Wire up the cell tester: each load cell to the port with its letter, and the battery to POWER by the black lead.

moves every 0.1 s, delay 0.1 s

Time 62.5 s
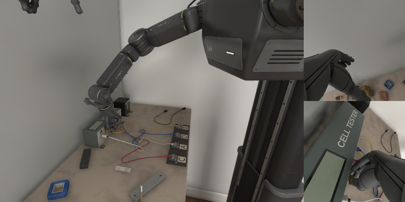C522 R453610426489597476551526582002t509531604i523545606m505547605r491536547l481535542e490513452 L446491358500600500600500508081t513510603i518411604m503410605r489410602l476412586e506435293

hold
hold
hold
R502499499t506525488i493485493m499487493l500500501
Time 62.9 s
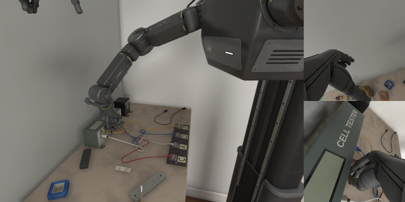C522 R453610426489597476550526582002t509531604i523545606m505546605r491536547l481535542e490513452 L446491358500600500600500508081t513510603i518411604m503410605r489410602l476412586e506435293

R501499499t505514495i495493497m500495497r501498502
Rt504500500i497504499m500504500r501498507l501499504
R502497499t503496500i499508499m500507500r500499505l501499504
R506490502t503495500i500508499m500507500r500500503e498490504
R511482506500502500500t503498500i499504499m500503500r500500502e499482511
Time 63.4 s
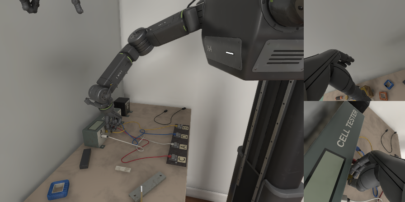C522 R453610426489597476550526582010t512528604i521550605m506551605r492534553l482534546e490512453 L447491358500600500600500508081t513510603i518411604m503410605r489410602l476412586e506435293

R521478516501508500500t501494500i499505500m500505500l500500501e505478522
R530478525501515500500i499504500m500505500r500500502l500500501
R537485534502520500500m500504500l500500501
R540491539502523500500l500500501
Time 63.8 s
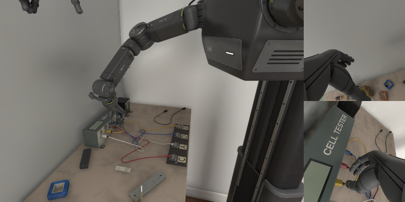C522 R458605430487597478556526579021t513523604i520556605m506556605r492534554l482534548e492507459 L446491358500600500600500508081t513510603i518411604m503410605r489410602l476412586e506435293

R541497542503524500500l501499502
R541499542503524500500
R541500542503524500500l500500501
R540501542503524500500l500500501
